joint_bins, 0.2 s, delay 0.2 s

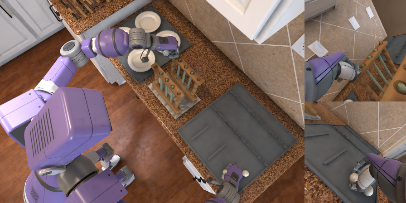R joints 67 76 -64 82 82 -29 0, 508 -471 26, 0 0 -100, 100 8 0, 24, tips 15 26 125, 24 65 126, 6 65 126, -10 40 66. L joints 101 35 -63 84 60 -54 17, 675 84 258, 25 -13 -96, -83 48 -28, 0, tips 35 -65 102, 21 -42 63, 5 -40 63, -10 -38 59. Torso joints 420. Base. Camera 273 -269 1118, 19 27 -94, 74 -67 -5

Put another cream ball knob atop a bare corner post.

129 129 129 129 128 127 128 20 128 126 128 128 129 129 128 129 128 128 128 127 130 128 129 128 129 126 128 0 128 128 128 128 128 128 128 128 128 128 128 128 128 128 128 128
